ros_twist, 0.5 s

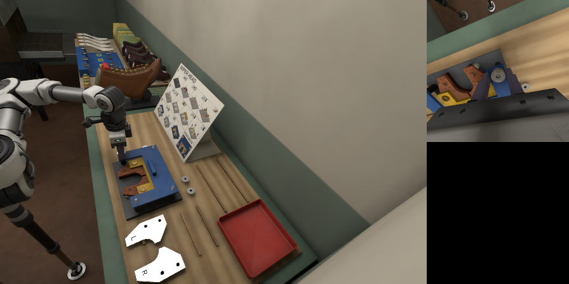R 506 156 88, 0 0 -100, 2 100 0, 36. Base. Camera 533 -443 649, 39 65 -65, 91 -40 15

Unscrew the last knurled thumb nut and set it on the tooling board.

twist: {linear: {x: -0.001, y: 0.000, z: 0.000}, angular: {x: 0.00, y: 0.00, z: 0.42}}
gripper: {position: 0.000}
cmd_vel: {linear: {x: 0.000, y: 0.000}, angular: {z: 0.000}}
